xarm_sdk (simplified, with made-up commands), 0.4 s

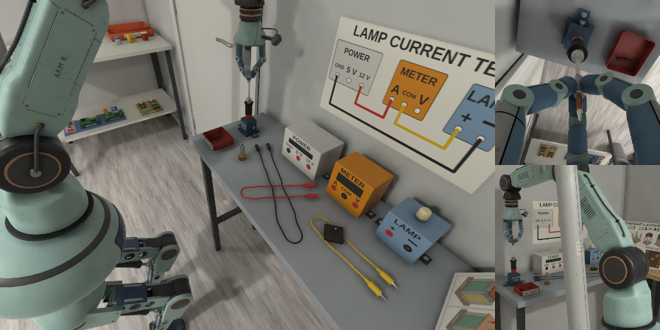R 524 158 1015, 0 0 -100, -100 8 0, 4, tips 0 -9 146, 10 5 146, -8 5 146. Base. Camera 189 -511 1317, 33 66 -68, 90 -44 1
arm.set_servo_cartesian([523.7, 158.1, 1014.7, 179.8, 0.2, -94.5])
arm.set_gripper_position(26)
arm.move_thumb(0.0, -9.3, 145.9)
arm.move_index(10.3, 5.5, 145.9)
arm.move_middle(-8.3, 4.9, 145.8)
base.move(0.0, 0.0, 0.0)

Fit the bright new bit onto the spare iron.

arm.set_servo_cartesian([525.4, 158.4, 1005.9, 179.8, 0.2, -94.5])
arm.set_gripper_position(0)
arm.move_thumb(0.0, -1.7, 141.8)
arm.move_index(-0.8, -3.1, 138.3)
arm.move_middle(1.1, 2.4, 141.3)
